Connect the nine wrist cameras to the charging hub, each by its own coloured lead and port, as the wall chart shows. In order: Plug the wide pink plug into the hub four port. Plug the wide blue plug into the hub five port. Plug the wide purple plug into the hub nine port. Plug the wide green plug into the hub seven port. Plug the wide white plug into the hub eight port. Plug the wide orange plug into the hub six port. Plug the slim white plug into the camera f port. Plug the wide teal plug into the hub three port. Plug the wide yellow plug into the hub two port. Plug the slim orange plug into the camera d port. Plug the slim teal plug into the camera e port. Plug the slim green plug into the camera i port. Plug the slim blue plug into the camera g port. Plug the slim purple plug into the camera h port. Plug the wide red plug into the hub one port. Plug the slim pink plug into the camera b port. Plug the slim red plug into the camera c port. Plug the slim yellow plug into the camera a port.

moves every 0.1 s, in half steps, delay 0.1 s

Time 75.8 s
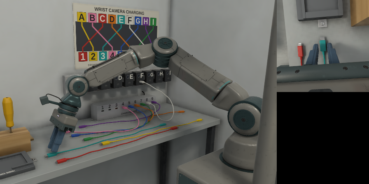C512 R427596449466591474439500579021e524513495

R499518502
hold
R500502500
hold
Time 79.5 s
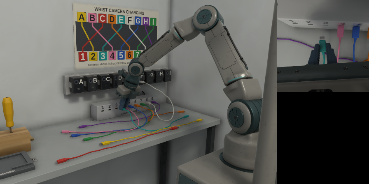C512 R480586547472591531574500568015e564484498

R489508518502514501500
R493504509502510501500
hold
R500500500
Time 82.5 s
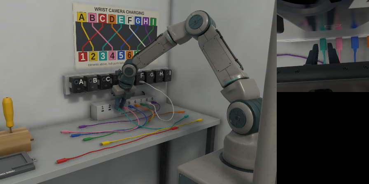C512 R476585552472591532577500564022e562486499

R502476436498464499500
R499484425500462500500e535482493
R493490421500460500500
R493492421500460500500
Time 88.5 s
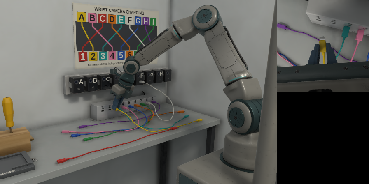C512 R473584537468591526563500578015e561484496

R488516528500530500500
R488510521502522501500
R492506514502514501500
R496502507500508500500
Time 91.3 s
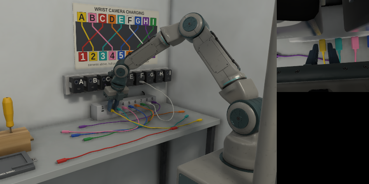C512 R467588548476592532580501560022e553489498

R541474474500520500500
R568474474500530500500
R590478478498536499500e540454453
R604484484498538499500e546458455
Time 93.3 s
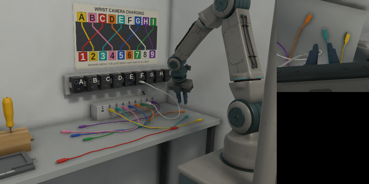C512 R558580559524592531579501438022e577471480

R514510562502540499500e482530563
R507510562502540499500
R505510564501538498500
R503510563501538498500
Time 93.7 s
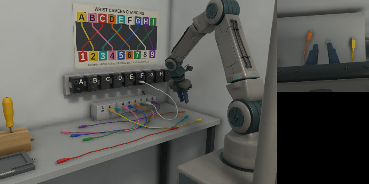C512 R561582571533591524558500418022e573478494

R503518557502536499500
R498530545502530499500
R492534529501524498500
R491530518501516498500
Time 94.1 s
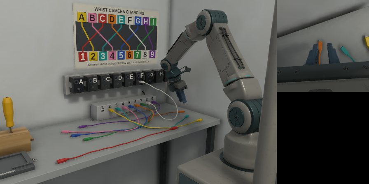C512 R561587582539591515536500407022e567488505

R495518509502510501500
R499508504
hold
R500500500
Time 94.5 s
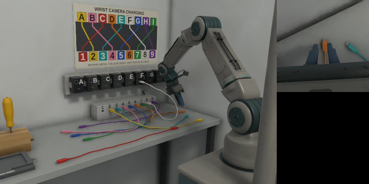C512 R560590584540591513530501405022e566490507

hold
R499508498500500500496
R499522496498500499500
R500532494
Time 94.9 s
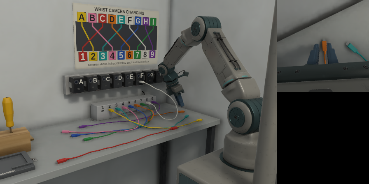C512 R559592584540591513530500405018e566490508

R502532494
R501526496
R498522499
R498516499
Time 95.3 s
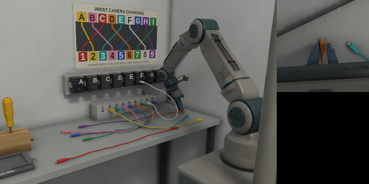C512 R560598583540591512530500405018e564493509

hold
hold
R500500500500500500482
hold
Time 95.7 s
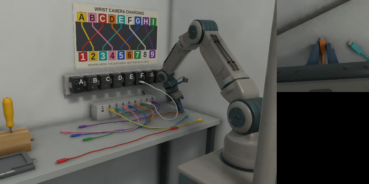C512 R560599583540591512530500405012e564493510

R500500500
hold
R502496501500498500500
R505484497500492500500
R506466493500486500500
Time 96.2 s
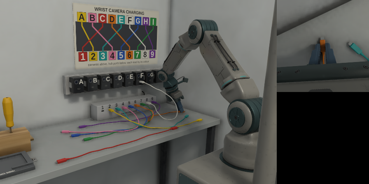C512 R560598583540591513532499405012e564492509

R505440483500476500500
R499420473500470500500
R493404465500466500500e539440430
R487402459498464499500e540444424
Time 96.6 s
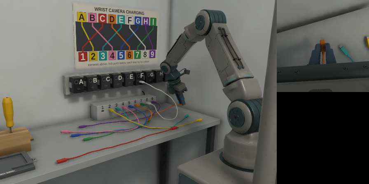C512 R560582578536591522551500414012e570481497

R487402459499464498500e537450421
R483404458499464498500
R479412457500462500500
R478428454500462500500
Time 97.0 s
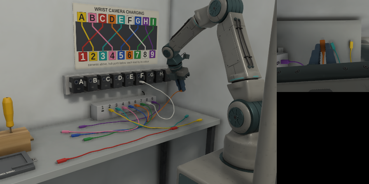C512 R556562569530590531572500431012e578471480

R474446453498462499500
R466464451498462499500
R460484451498462499500
R455498448500462500500
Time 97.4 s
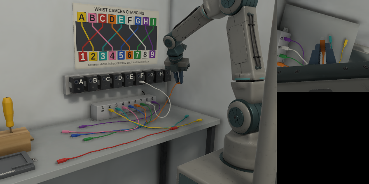C512 R549554559520590537589499454012e582467467

R449508452500462500500
R442510456499462502500
R433510466498462501500
R425508472498462499500
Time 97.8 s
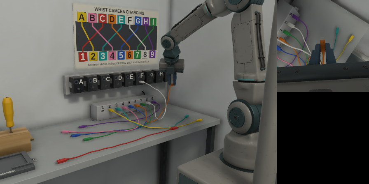C512 R537555549509591542598500480012e583466462

R414506480500462500500
R406502486500462500500
R400500492500462500500
R397500496500462500500
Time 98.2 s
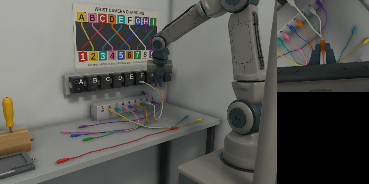C512 R518556546498591542600499508012e579467466

R397500498499462502500
R397500496499462502500
R397500498500462500500
R397500496502462501500
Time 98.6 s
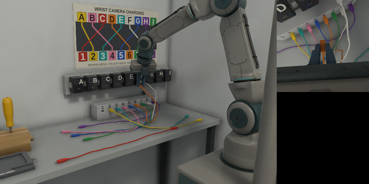C512 R496556545486591539594499535012e572471474

R408500501501464502500e472522546
R427500506499468502500
R455500518499476502500
R478502527500480500500
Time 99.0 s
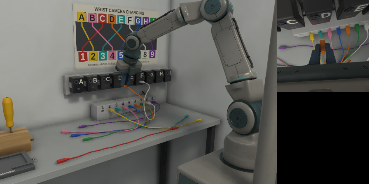C512 R480556546477591535583500555012e567475483

R492502527500484500500
R497502524500490500500
R500500515
R499498504502498501500
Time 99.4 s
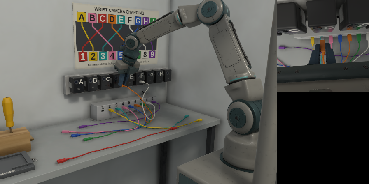C512 R479556551474591533579500562012e567477487

R500500500
hold
hold
R498500506498500501500
R494500513
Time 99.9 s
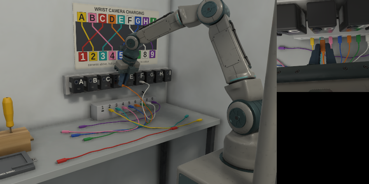C512 R479557551473590534578500562012e567477487

R491502516498500501500
R489500516
R490498514
R489500516
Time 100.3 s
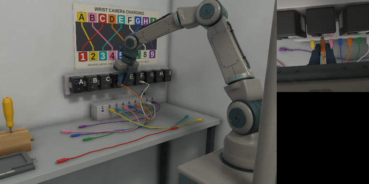C512 R478557554473591532578501562012e565479490

R486500519
R482500520
R485500516
R488500513
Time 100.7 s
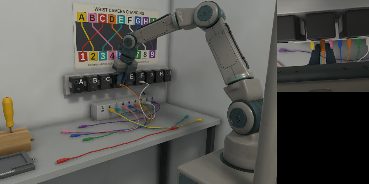C512 R477557556474592531579501562012e564480492

R495500505
R501500498
R501500496
hold
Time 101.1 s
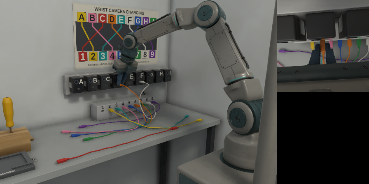C512 R477557556473591532578501562012e565479490

hold
R501500498498500499510
R501500498498500499507
hold
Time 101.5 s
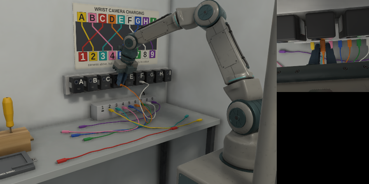C512 R477557555473591532578502562022e565479490

hold
R503490497500502500500
R506470493500508500500
R524454490502518501503
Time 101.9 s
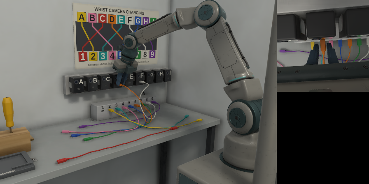C512 R477555555473591532579502561019e565478489

R551450488500526500500
R579462491500532500500
R600482499500534500500
R609502504501534498500
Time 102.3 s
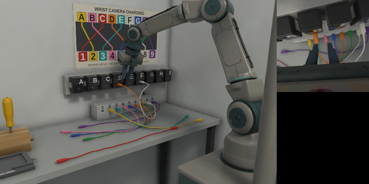C512 R489547553480591537589501545022e572472478

R612510509501536498500
R611518513500536500500
R608526516498536499500
R605534517498536499500
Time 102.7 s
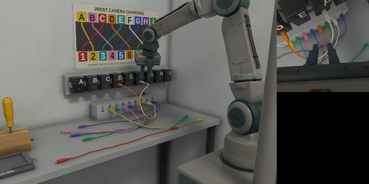C512 R513549555490591541598501521022e579468471

R602538521500534500500
R600544522501534498500
R598548520501534498500
R595556517501532498500
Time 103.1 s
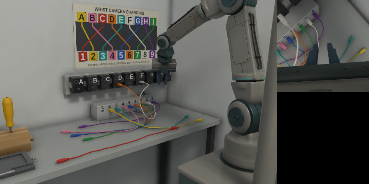C512 R534558559502591542600501495022e581468470

R592558514500532500500
R588562513500530500500
R584566511500528500500
R572564510498526499500
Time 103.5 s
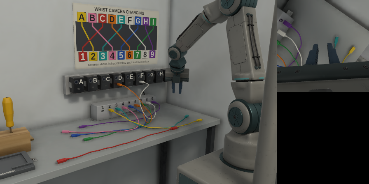C512 R553571562511591541596500473022e582469474

R550560508498522499500
R527556506501516498500e493512538
R514554502501514498500e490514537
R508546502500512500500
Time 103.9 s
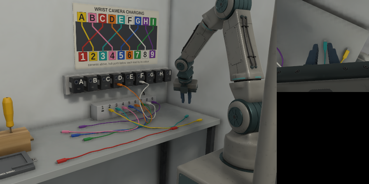C512 R563583564517591538591500459022e580472482

R499538502500508500500
R498524499500506500500
R500510500
hold
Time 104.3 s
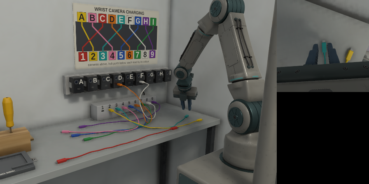C512 R563590564520591537588500453022e577474486

hold
hold
R499514496502500501496
R500528492
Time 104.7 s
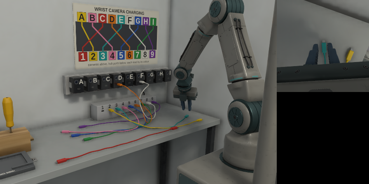C512 R563591564520591537588500453018e577474486

R498532491
R500526494
R501522498
R500518500
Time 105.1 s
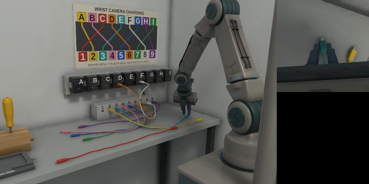C512 R563597563520591537588500453018e574476488

R500510500500502500500
R501504498
hold
R500500500500500500482
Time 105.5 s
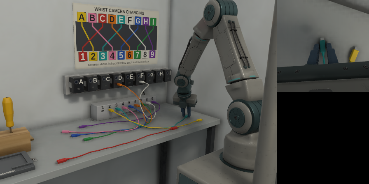C512 R563599563520591537588500452018e573476489

hold
hold
hold
R500496500500498500500
R504480495500494500500
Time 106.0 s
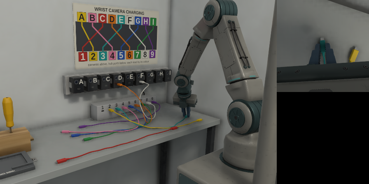C512 R563599563520591537588500453012e573476489

R505458489500488500500
R499432483500480500500
R485414481500474500500
R469404479501472498500
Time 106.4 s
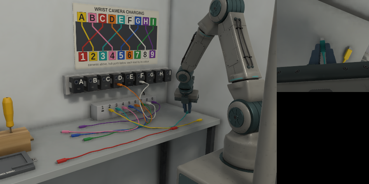C512 R563588560516591540593500463012e580470478

R453404476501472498500
R440408477500470500500
R431414480500466500500
R421428484500464500500
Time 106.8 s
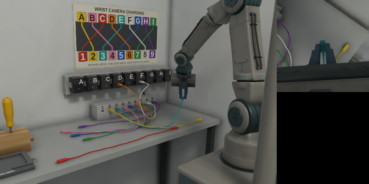C512 R552568555507590543599500484012e585466464

R412446487500462500500
R407464492498460499500
R404476495500460500500
R400486501500460500500
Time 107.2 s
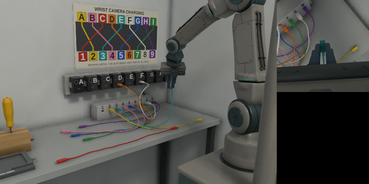C512 R534557553495590542599500512012e583466463

R396490508500460500500
R390494514500460500500
R391496519502462501500
R401498518502466501500e474522561
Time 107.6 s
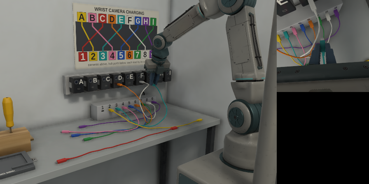C512 R511555555484590539592499540012e577469473

R418500518500472500500e477522558
R443502523499478502500
R460506522499482502500
R477506521502486501500
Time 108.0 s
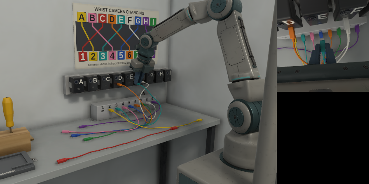C512 R496556559476590536582500557012e573474484

R484504518502488501500
hold
R497500503
R500500500
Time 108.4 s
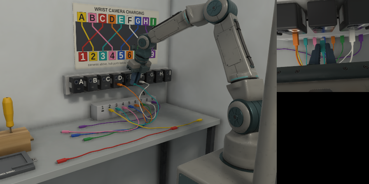C512 R493556562473590534578499562012e573475487

hold
hold
R498500508496502499500
R494500515
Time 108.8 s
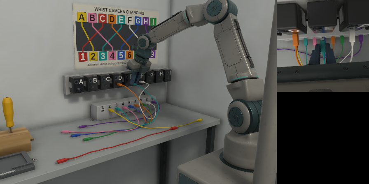C512 R493556562474590534579500562012e572475487

R491502518496502499500
R491500516
R489500516
R489500518
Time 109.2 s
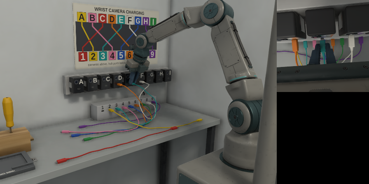C512 R491557565475591532579500561012e570478491

R486500519
R483502522
R486502519
R487500515503500503500
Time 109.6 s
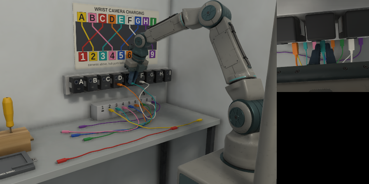C512 R490556567476592531579500561012e569479493

R493502509
R500502500
hold
R500500500
